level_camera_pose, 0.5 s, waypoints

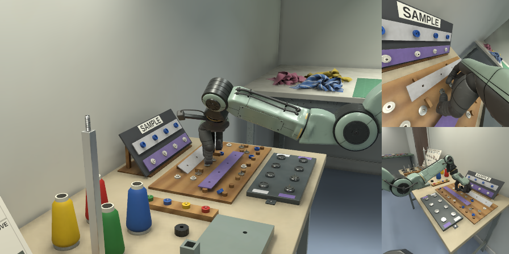R 46 446 1155, 0 100 0, -2 0 100, 18, tips 22 30 129, 23 82 131, 8 52 89, -13 48 80. Camera 1272, 0 28 96, 100 1 0
R512611539500600500498500600018t500500500i500500500m500500500r500500500

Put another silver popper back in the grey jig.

R512616539500600500498500600009t500505500i501490500r500500499
